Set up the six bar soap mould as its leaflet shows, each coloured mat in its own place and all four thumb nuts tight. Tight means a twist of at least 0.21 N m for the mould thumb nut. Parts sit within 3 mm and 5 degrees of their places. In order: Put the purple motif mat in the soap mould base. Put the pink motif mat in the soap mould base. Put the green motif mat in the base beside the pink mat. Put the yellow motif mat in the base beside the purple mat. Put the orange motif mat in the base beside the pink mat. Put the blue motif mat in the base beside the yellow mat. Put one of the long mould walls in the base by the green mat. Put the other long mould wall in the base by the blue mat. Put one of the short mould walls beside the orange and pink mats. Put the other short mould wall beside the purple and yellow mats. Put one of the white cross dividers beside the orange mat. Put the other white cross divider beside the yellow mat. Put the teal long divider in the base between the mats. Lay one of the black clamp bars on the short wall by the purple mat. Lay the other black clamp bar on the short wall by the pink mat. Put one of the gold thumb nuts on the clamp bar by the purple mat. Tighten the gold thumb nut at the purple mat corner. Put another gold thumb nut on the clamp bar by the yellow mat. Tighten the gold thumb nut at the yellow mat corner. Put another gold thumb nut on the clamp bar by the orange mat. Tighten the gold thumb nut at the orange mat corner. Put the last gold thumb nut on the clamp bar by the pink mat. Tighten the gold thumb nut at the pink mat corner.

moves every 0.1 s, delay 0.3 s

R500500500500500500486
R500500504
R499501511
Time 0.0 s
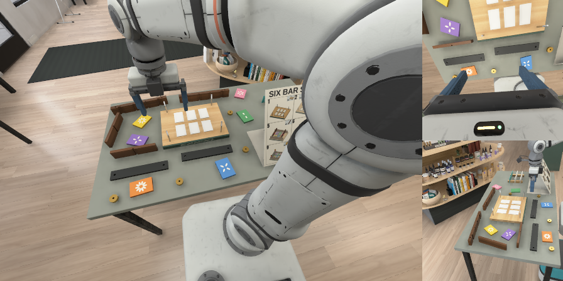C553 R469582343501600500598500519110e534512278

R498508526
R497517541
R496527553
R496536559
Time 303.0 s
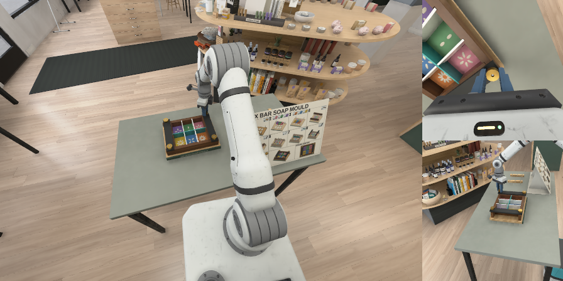C553 R494666428501600500540500591025e514553354

R500500499500563500500
R500500498500563500500
R500500498500563500500
R500500498500563500500
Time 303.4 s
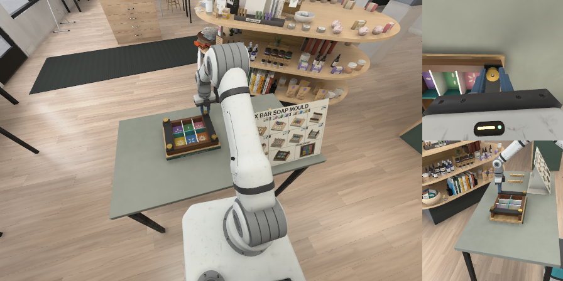C553 R494666428501600499597500526025e513553355

R499500498500563500500
R499500499500563500500
R499500499500563500500
R499500499501563500500
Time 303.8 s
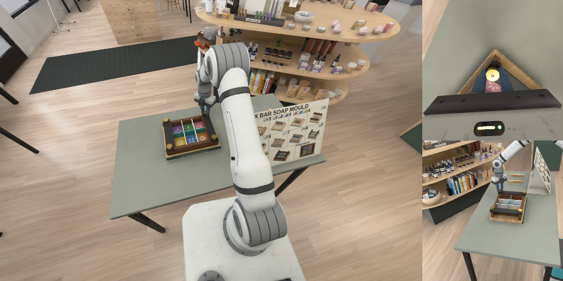C553 R494666428501600499581499441025e514553355

R499500499501563500500
R499500499500563500500
R499500499500563501500
R499500500501562500500
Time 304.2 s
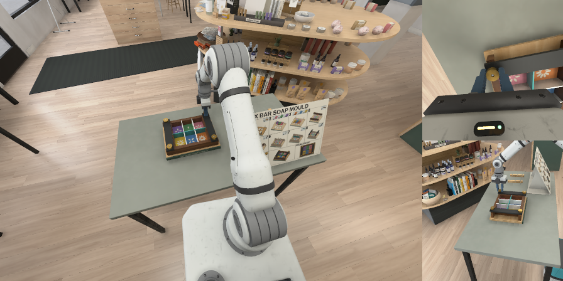C553 R494666428501600499504499400025e514553355

R499500500500558500500
R499500500500538500500
R499500500500516500500
hold
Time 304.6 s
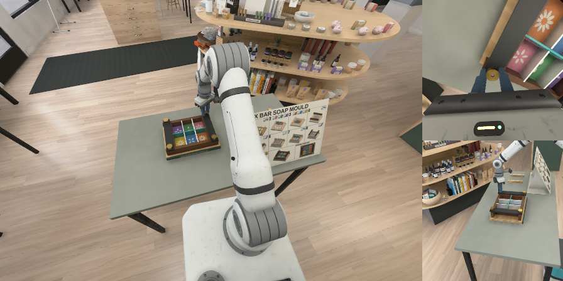C553 R494666428501600499425500434025e513553355

hold
R499500500500475500515
R499500500500450500509
R499500500500437500500
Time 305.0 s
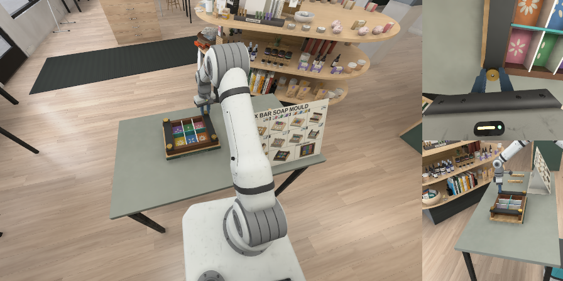C553 R494666427501600499411500453025e513553355

R499500500500436500500
R500499500500436500500
R501499500500437500500
R500500500500437500500
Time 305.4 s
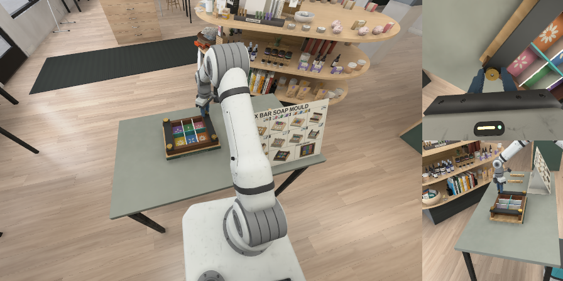C553 R494666427501600499459500409034e513553355

R500500500500437500500
R500500500499437500500
R501500499499437500500
R500500499500437500500
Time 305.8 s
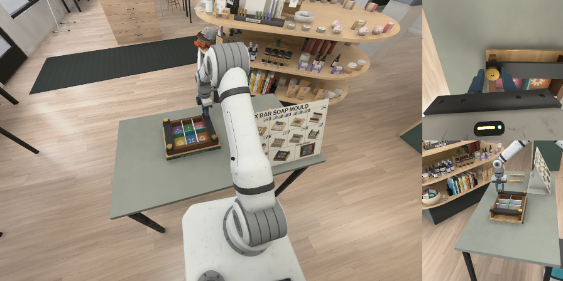C553 R494666428500600500547500412034e513553355

R500499500500437500500
R500499500500437500500
R500500500500438500500
R500500500500438500500
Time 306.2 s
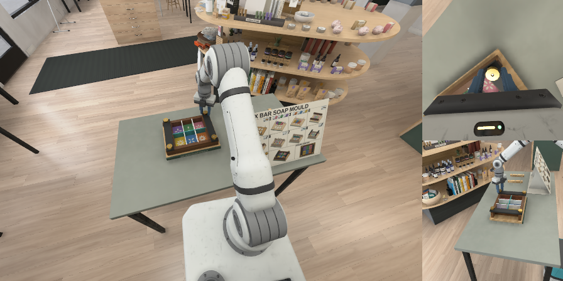C553 R494666427500600499596500470034e514553355

R500500500500437500500
R500500500500437500500
R500500500500437500500
R500499500500437500500
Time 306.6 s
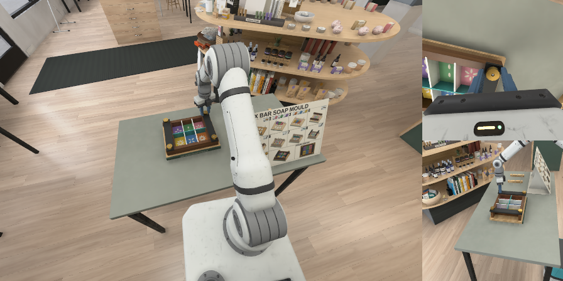C553 R494666428500600499576500565034e514553355

R500500499500437500500
R500500499501437500500
R500500500501437500500
R500499500500437500500
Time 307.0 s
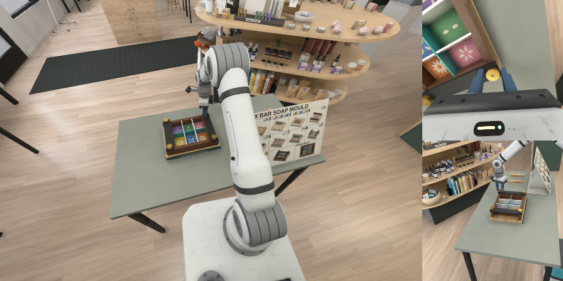C553 R494666428500600499508501600034e514553355

R500500500500446500486
R500500500500487500500
R501499500500532500500
R500499500500558500500
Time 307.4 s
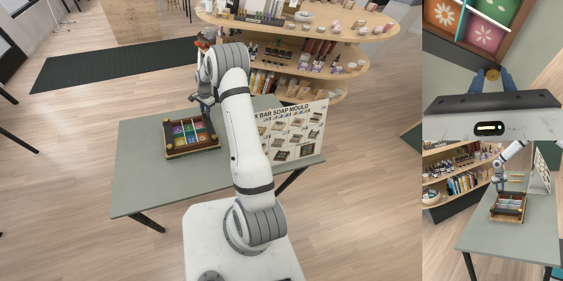C553 R494666428500600499420501560034e514553355

R500499500500563500500
R500499500500563500491
R500499500500563500500
R500499499500563500500
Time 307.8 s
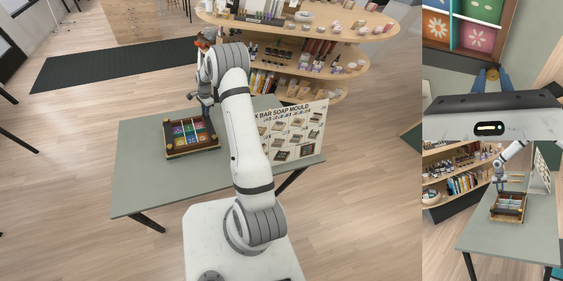C553 R494666428500600499453501588027e514553355

R500499499500563500500
R500499499500563500500
R500499499500563500500
R500499499500563500500
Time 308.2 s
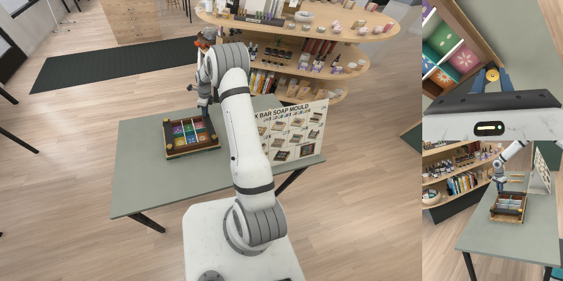C553 R494666428500600500540500592027e514553355

R500499499500563500500
R500499499500563500500
R500499499500563500500
R500499499500562500500
